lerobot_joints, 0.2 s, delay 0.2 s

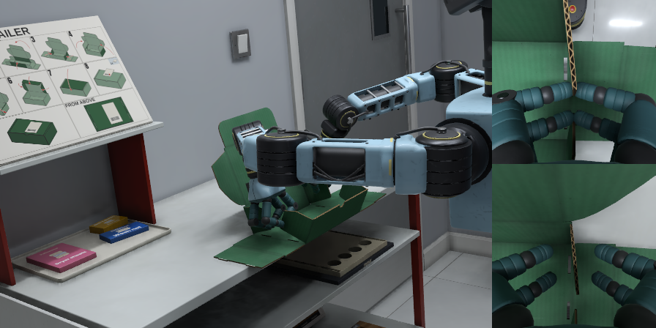R joints 99 35 -101 98 -106 72 -24, 572 -119 899, 42 0 -91, 1 -100 0, 41, tips 19 -29 113, 19 29 113, -19 28 113, -19 -28 112. L joints 93 24 -97 69 -75 96 135, 513 125 876, -25 1 -97, 2 100 0, 0, tips 19 6 108, 19 -7 108, -19 -7 108, -19 7 108. Torso joints 611. Base. Camera -377 1260 1412, 63 -74 -25, -78 -62 -11
{"right_j1.pos": 99.3, "right_j2.pos": 35.3, "right_j3.pos": -101.1, "right_j4.pos": 98.1, "right_j5.pos": -106.2, "right_j6.pos": 72.3, "right_j7.pos": -24.0, "right_grip.pos": 37, "right_thumb_x.pos": 18.6, "right_thumb_y.pos": -28.6, "right_thumb_z.pos": 113.2, "right_index_x.pos": 18.6, "right_index_y.pos": 28.6, "right_index_z.pos": 112.8, "right_middle_x.pos": -18.6, "right_middle_y.pos": 28.2, "right_middle_z.pos": 112.8, "right_ring_x.pos": -18.6, "right_ring_y.pos": -28.3, "right_ring_z.pos": 112.5, "left_j1.pos": 93.3, "left_j2.pos": 23.6, "left_j3.pos": -96.9, "left_j4.pos": 69.4, "left_j5.pos": -75.2, "left_j6.pos": 96.3, "left_j7.pos": 134.8, "left_grip.pos": 0, "left_thumb_x.pos": 18.6, "left_thumb_y.pos": 6.4, "left_thumb_z.pos": 108.2, "left_index_x.pos": 18.6, "left_index_y.pos": -7.4, "left_index_z.pos": 108.3, "left_middle_x.pos": -18.6, "left_middle_y.pos": -6.9, "left_middle_z.pos": 108.0, "left_ring_x.pos": -18.6, "left_ring_y.pos": 6.9, "left_ring_z.pos": 108.0, "t1.pos": 610.8, "forward.pos": 0.0, "left.pos": 0.0, "turn_left.pos": 0.0}

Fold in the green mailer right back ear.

{"right_j1.pos": 103.6, "right_j2.pos": 36.5, "right_j3.pos": -97.7, "right_j4.pos": 99.3, "right_j5.pos": -101.6, "right_j6.pos": 77.4, "right_j7.pos": -25.8, "right_grip.pos": 37, "right_thumb_x.pos": 18.5, "right_thumb_y.pos": -29.1, "right_thumb_z.pos": 113.5, "right_index_x.pos": 18.6, "right_index_y.pos": 29.5, "right_index_z.pos": 113.4, "right_middle_x.pos": -18.6, "right_middle_y.pos": 29.1, "right_middle_z.pos": 113.4, "right_ring_x.pos": -18.6, "right_ring_y.pos": -29.3, "right_ring_z.pos": 113.1, "left_j1.pos": 93.3, "left_j2.pos": 23.6, "left_j3.pos": -96.9, "left_j4.pos": 69.4, "left_j5.pos": -75.2, "left_j6.pos": 96.3, "left_j7.pos": 134.8, "left_grip.pos": 0, "left_thumb_x.pos": 18.6, "left_thumb_y.pos": 1.2, "left_thumb_z.pos": 104.2, "left_index_x.pos": 18.6, "left_index_y.pos": 1.3, "left_index_z.pos": 102.4, "left_middle_x.pos": -18.6, "left_middle_y.pos": 0.9, "left_middle_z.pos": 102.3, "left_ring_x.pos": -18.6, "left_ring_y.pos": -0.9, "left_ring_z.pos": 102.4, "t1.pos": 610.7, "forward.pos": 0.0, "left.pos": 0.1, "turn_left.pos": 0.0}
